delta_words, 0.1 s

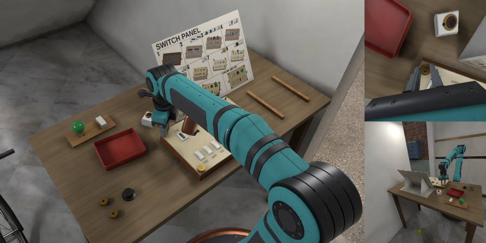R -47 814 732, 0 100 0, 29 0 96, 24. Base. Camera 1710, 1 72 69, 100 -2 0

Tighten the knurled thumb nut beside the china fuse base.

R right 0 cw 27 close 9 B500500500
